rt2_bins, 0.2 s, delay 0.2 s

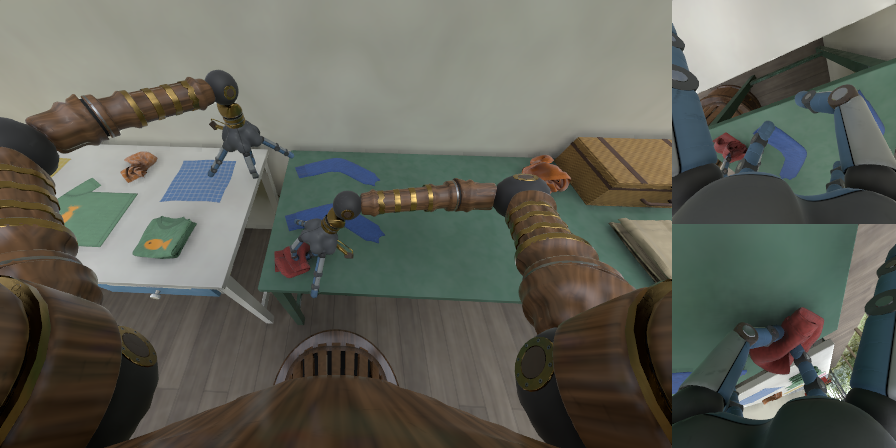R 450 119 824, -16 52 -84, -24 80 55, 15, tips 0 -14 179, 143 0 160, 0 21 181, -145 0 159. L 747 312 965, 0 0 -100, 94 35 0, 51, tips 0 35 179, 146 0 157, 0 -35 179, -146 0 158. Base. Head 0 56. Camera 108 1 1547, 55 0 -83, 1 -100 0

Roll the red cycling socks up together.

0 128 128 128 128 128 128 255 128 130 126 125 128 131 128 121 125 130 128 130 128 128 128 128 128 128 189 128 128 128 128 128 128 128 128 128 128 128 128 128 128 128 128 128
